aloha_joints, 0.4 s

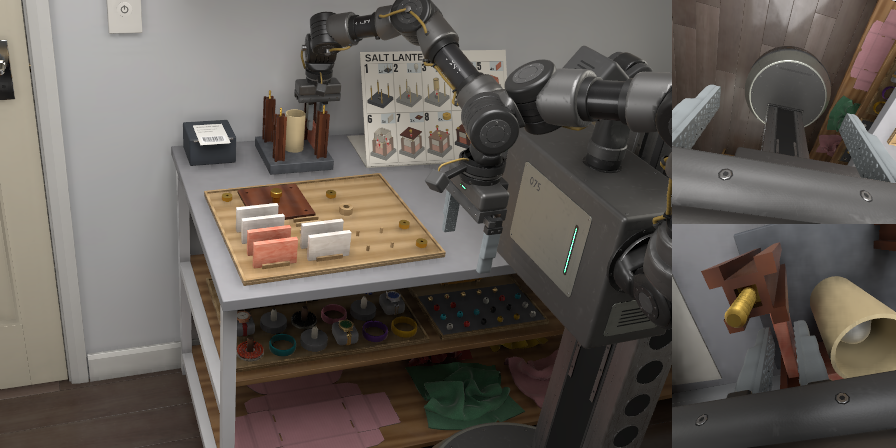R joints -20 121 -28 68 -52 45 -7, 311 -797 94, 0 0 -100, 100 -2 0, 20. L joints 161 15 -122 117 -45 56 -165, 370 111 307, 0 0 -100, 0 -100 0, 110. Torso joints 570. Base. Camera 969 1039 982, -32 -79 -52, -94 33 8
[2.817, 0.253, -2.136, 2.041, -0.792, 0.981, -2.871, 1.00, -0.342, 2.114, -0.487, 1.181, -0.906, 0.780, -0.131, 0.18, 0.570, 0.000, 0.000, 0.000]

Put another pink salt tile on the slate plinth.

[2.817, 0.253, -2.137, 2.041, -0.793, 0.981, -2.872, 1.00, -0.306, 2.274, -0.529, 1.171, -0.957, 0.948, -0.216, 0.18, 0.570, 0.000, 0.000, 0.000]
